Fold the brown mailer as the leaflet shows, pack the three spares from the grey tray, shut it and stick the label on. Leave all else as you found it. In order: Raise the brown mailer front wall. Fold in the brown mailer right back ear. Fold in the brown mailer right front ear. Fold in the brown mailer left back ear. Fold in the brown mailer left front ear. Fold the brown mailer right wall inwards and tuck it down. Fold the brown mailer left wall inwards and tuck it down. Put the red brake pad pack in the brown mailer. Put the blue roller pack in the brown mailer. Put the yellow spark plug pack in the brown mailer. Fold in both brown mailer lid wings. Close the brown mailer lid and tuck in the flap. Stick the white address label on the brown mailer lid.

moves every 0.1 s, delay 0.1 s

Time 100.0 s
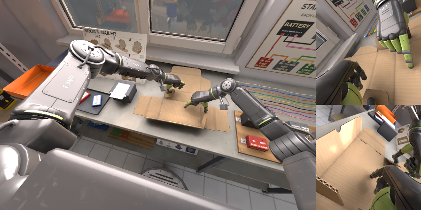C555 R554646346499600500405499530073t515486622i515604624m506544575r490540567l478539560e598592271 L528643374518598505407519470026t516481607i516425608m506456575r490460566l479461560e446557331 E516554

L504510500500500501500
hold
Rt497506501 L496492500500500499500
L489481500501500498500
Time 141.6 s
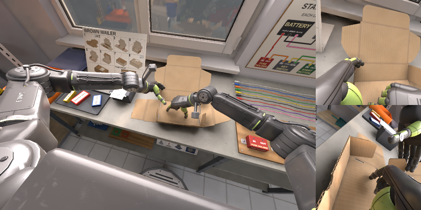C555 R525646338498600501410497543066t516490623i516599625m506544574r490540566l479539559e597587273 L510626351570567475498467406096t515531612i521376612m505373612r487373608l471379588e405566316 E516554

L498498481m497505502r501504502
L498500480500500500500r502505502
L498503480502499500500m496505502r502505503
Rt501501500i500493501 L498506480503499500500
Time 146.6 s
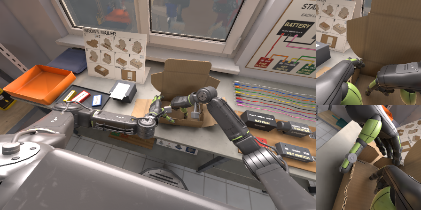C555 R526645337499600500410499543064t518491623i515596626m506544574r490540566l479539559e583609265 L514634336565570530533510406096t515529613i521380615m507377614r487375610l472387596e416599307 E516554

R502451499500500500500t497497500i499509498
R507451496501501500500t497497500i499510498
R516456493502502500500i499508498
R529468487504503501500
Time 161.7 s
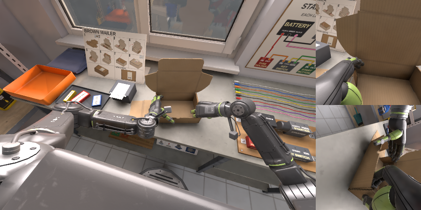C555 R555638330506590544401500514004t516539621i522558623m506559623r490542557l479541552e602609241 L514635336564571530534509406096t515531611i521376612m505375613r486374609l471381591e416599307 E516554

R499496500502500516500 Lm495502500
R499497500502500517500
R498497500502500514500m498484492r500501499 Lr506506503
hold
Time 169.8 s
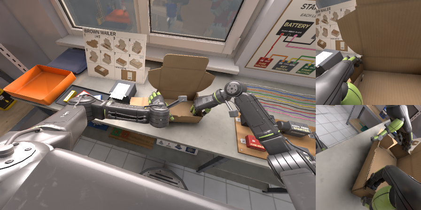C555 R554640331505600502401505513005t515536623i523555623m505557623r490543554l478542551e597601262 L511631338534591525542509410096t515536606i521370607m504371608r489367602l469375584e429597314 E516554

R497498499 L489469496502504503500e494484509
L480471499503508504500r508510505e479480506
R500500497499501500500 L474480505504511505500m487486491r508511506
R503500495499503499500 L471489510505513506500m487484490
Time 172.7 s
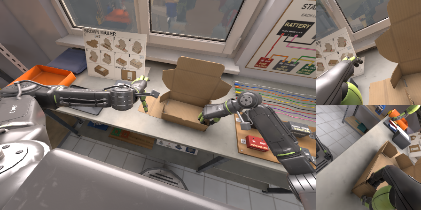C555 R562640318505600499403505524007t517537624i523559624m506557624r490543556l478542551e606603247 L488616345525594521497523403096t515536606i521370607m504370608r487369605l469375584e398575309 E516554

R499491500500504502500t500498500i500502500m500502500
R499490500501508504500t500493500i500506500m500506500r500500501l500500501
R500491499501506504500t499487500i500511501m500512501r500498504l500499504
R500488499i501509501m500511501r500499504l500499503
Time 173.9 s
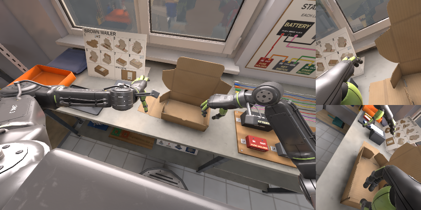C555 R559619318500600500417500556021t516531623i524567625m506567625r490540565l479539559e610599245 L488616345525594521497523403096t515536606i521370607m504370608r487369605l469375584e398575309 E516554

R492499499500518500500t499492502i501502501m500502501r500500502l500500501
R492499498500518500500l500500501
R492499498500518499500i500502501e492510499
R492499498500518499500
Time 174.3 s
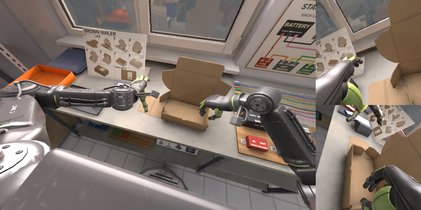C555 R555619318499600500435500576023t515529624i524567625m506567625r490540566l479539559e609602243 L488616345525594521497523403096t515536606i521370607m504370608r487369605l469375584e398575309 E516554

R491500498500518499500
R492500498500518499500
R492500498500518500500
R491500498500518500500
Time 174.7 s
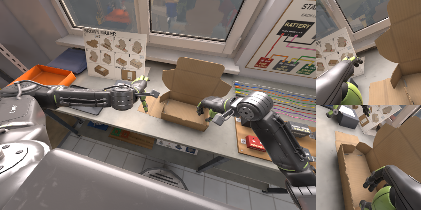C555 R552619317500600500459500591026t515527624i524567626m506568625r490540566l479539560e604606244 L488616345525594521497523403096t515536606i521370607m504370608r487369605l469375584e398575309 E516554

R491500498500518499500
R491500499501518499500
R490501499501518500500
R489502498500517500500
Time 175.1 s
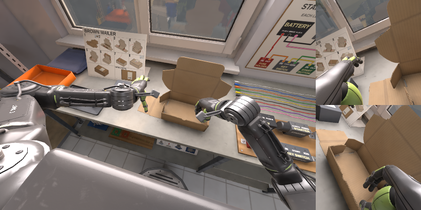C555 R548620317500600500486500599026t515527624i524567626m506568625r490540566l479539560e598610247 L488616345525594521497523403096t515536606i521370607m504370608r487369605l469375584e398575309 E516554

R489503498500517499500
R488505499500518499500
R486507499500518499500
R486507499500517499500
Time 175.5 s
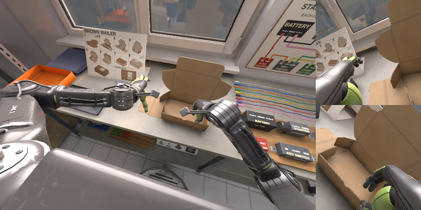C555 R543621317500600501514499599026t515527624i524567626m506568625r490540566l479539560e589614251 L488616345525594521497523403096t515536606i521370607m504370608r487369605l469375584e398575309 E516554

R490504499500510500500
R497501499500503500500
hold
hold
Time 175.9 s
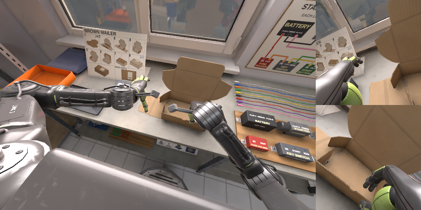C555 R539624317500600500529500596026t515527624i524567626m506568625r490540566l479539560e582617254 L488616345526594521497523403096t515536606i521370607m504370608r487369605l469375584e398575309 E516554

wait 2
R501499499
hold
R501499498
hold
R501499499
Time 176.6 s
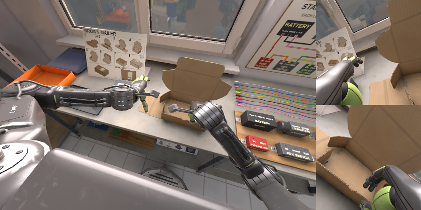C555 R539624317500600500529500596026t515527624i524567626m506568625r490540566l479539560e582616254 L488616345526594521497523403096t515536606i521370607m504370608r487369605l469375584e398575309 E516554

hold
Li500501501m500501501
Lt500495505i498506506m500515506r500509505l500501501
Lt501488511i496515512m500558502r500542511l501518515
Lt500480514i495519513m502578478r501580489l506560518
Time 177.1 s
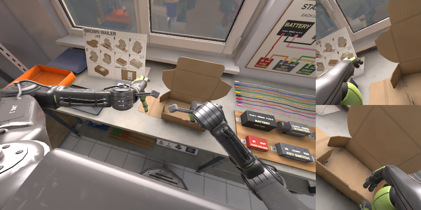C555 R539624317500600500529500596026t515527624i524567626m506568625r490540566l479539560e582616254 L488616345526594521497523403096t515534609i520373611m504379612r487375608l470376585e398575309 E516554

Lt499481512i496518511m503565462r502576465l509581491
Lt500487507m503530467r504546456l507563461
Lt501494503r502513472l504528461
Lt501498501i500502501m500502494l501503481
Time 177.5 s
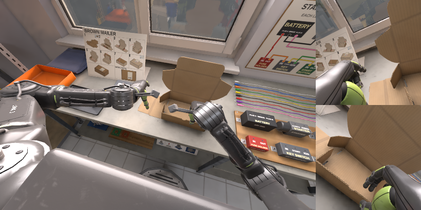C555 R539624317500600500529500596026t515527624i524567626m506568625r490540566l479539560e582616254 L488616345525594521497523403075t515514623i515393623m506455579r490459575l478461572e398575309 E516554

Lr500500494l501500494
Ll500500496
R500498500500501500500 L501500500501502500500t500492502i500508502l500500497
R499497502500505500500 L503502504502509500500t499488502i500512502
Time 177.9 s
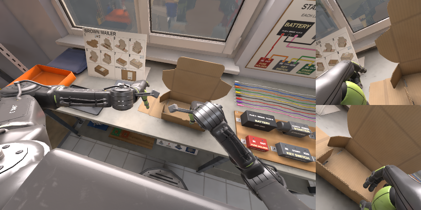C555 R539624317500600500529500596026t515527624i524567626m506568625r490540566l479539560e582616254 L488616345526594521497523403072t516512623i515394624m506456575r490459567l478461560e398575309 E516554

R499501503500507501500 L504504508503516500500t499489501i500513501
R499515502 L503504510504518500500t500490498i500512494
R500526500 L504504509505518500500t500491494
R501525498 L505504509505518500500t500494496i500504494
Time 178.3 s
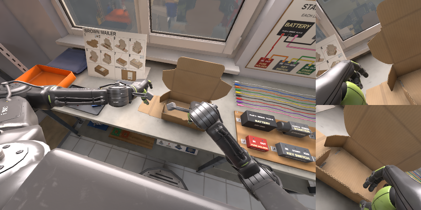C555 R539628318499600500535500593026t515527624i524567626m506568625r490540566l479539560e580617254 L490619348530593520475528407048t515497624i515413623m506456575r490459567l478461560e394573305 E516554

R502517498t500506500i500494500m500495500 L505504509504518500500t500496496i500500499
R501508499 L505503510504518500500t500494502i500507498m500500498r500500498l501500499
Ri500494500m500495500 L504504510504518500500t501500498i500500499m500500499r500500499l501500500
Rt500504500i500494500m500495500 L505504510504518500500t499501497
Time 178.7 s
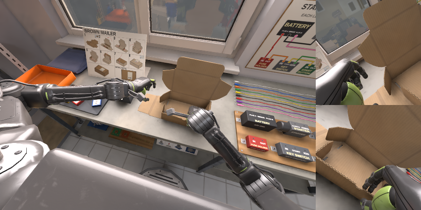C555 R539634318499600500535500594017t515531624i524562626m506563625r490540566l479539560e581619249 L492621353535592517450533420038t515490621i515418619m506456574r490459566l479461559e391570304 E516554

Rt500504500i500494500m500495500 L505504509505518500500t499502496m500500501r500500501
Rt500504500i500493500m500495500 L506503508505519500500t499501498e507482512
Rt500504500i500493500m500495500 L506504508504518500500
Rt500504500i500494499m500495500 L506504509504517500500
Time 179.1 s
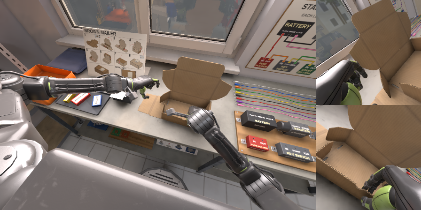C555 R539634318500600500535500594006t515536624i524555626m506558625r490540566l479539560e581619249 L494623357539591512430538439041t515492617i515414618m506456574r490460566l479461560e392565307 E516554

Rt500504500i500498499m500495500 L506504509504517500500
Rt500501500i499497499m500499500 L504506510505517500500e529467524
Rt502515494i497490496m500495496r500500499l500500499 L503510510505517501500
Rt504529486i495483493m499488492r500500497l501500497 L504520507503516501500e528500518
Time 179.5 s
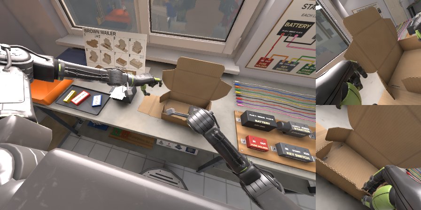C555 R539634318500600500535500594001t515537625i524553626m506554626r490540566l479539560e581619249 L496626362542590508417542462042t515492617i515414618m506456574r490460566l479461560e402550316 E516554

Rt505538478i494478489m499483489e500500501 L504527507503514500500e523518513
Rt505536479r500500497 L502532503502509500500e514527507
Ri498477489m500485491r500500497l501500497 L501528499500503500500e508526503
Rt506535480i495478489 L503516492498505500500e508514503
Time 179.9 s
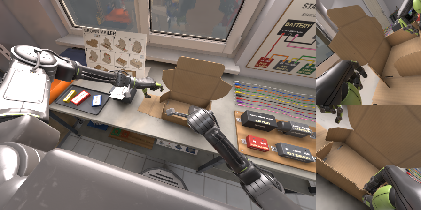C555 R539634318499600500535500594000t515540624i523552626m505552624r490540563l479539557e581619249 L497638364543590503412542478042t515492617i515414618m506456574r490460566l479461560e412555322 E516554

Rr500500497 L506503487496509499500e509505504
Rr500500497l500500498 L507499486494512499500e513503506
L508498489493514499500e519504508
L511498491493514499500e523507509
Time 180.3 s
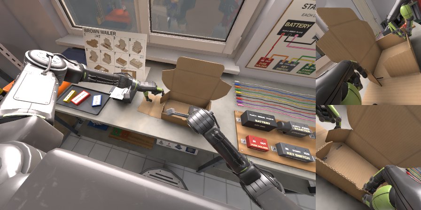C555 R539634318500600500536500593000t515540624i524551626m506552624r491540559l479539554e581619249 L499641359543590490410542489042t515492617i515414618m506456574r490460566l479461560e416559323 E516554

Rr499501498l500501499 L514498491493513499500e522510507
L515499490495506500500e511511503
L516499490497498500500e500507499
Rr500501499l500501499 L516498490499492500500e493503497
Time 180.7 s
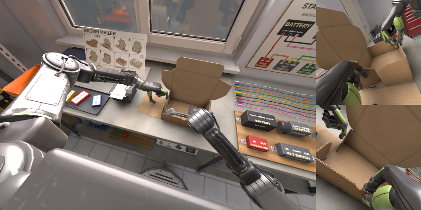C555 R539634318499600500536500593000t515540624i524551626m506552624r490541557l479540552e581619248 L505641354542588477409542497042t515492617i515414618m506456574r490460566l479461560e424563325 E516554

L517498491500489500500
L518499494500488500500
Rm499486492r500501499l500501499 L517500497500487500500
L517500499500487500500
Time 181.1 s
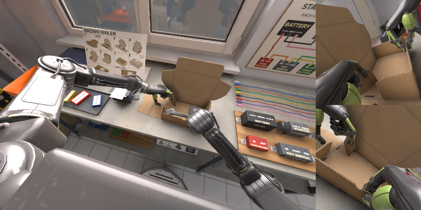C555 R539634318499600500536500593000t515540624i524551626m506552624r490542557l478541551e581619249 L513641352545588483411542481042t515492617i515415618m506456574r490460566l479461560e421564325 E516554

L517499501500488500500
L516500504500491500500
L514500508501494500500
L512500511501496500500
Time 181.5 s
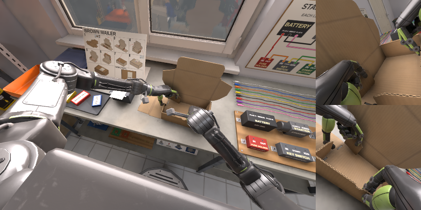C555 R539634318500600500536500593000t516540624i524552626m507552624r490542556l478542551e581619249 L520642354547588490415542468042t515492617i515415618m506456574r490460566l479461560e421568324 E516554

L509500513i499500500
L506499510
L502499506
hold
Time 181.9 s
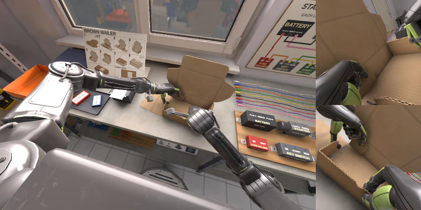C555 R539634319499600501536500593000t517540624i525553626m506551624r490542556l478542551e581619249 L523642358548588492416543466041t515492617i516416618m506456574r490460566l479461560e425569325 E516554

Li498498500
Rt502535480i493476488m498487493r500501500
Li497497500
hold
hold
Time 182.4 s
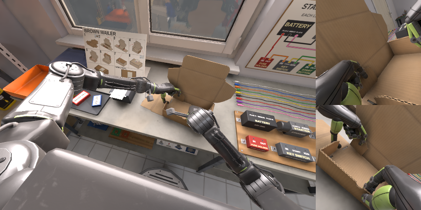C555 R539634319500600501536500593000t517540624i524553626m509551624r490543556l478542551e581619249 L523642358548588492416543466041t515492617i515416619m506456574r490460566l479461560e425569325 E516554

L499498499i498497499
L494498492
L489497484499501500500i499497499
L483497484499506500500
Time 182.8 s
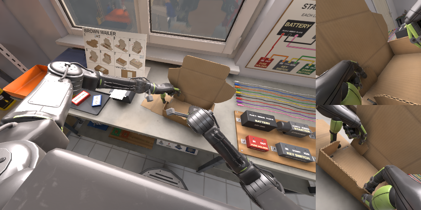C555 R539634318500600500536500593000t517540624i524553626m509551624r490543556l478542551e581619249 L522642357547588492416542466042t515492617i513414618m506456574r490460566l479461560e423569324 E516554

L479498488500512500500i501499500
L477498495500517500500i501501500
L476498501500519500500
L476499506500518500500i501502500
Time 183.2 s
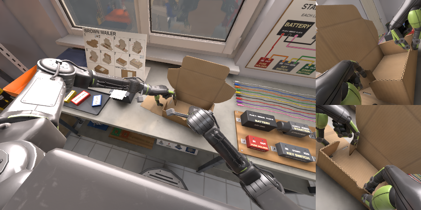C555 R539634318500600500536500593000t517540624i524552626m509551624r490543556l478542551e581619249 L513641352546587484412543480043t515492617i514412618m506456574r490460566l479461560e420565324 E516554

L477499509500516501500
L481499509503505501500
L485496506505494501500
L491484502504494500500
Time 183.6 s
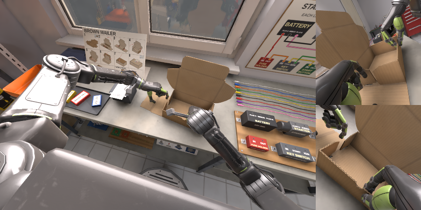C555 R539634318500600500536500593000t517540624i524552626m509551624r490543556l478542551e581619248 L503641356542588477409542498042t515492617i515414618m506456574r490460566l479461560e422564325 E516554

L497469499502497500500
L496462495501493502500
Ri494478489 L491463489501488503500
L488471485501485504500
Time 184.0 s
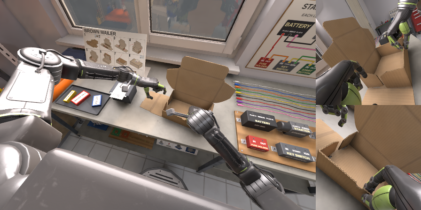C555 R539634318500600500536500593000t517540624i524552626m509551624r490543556l478542551e581619249 L500631356542589485409541491042t515492617i515414618m506456574r490460566l479461560e413555322 E516554

L486480484501483505500
L486485484502483505500
L487487484502483505500
L487489484502483505500
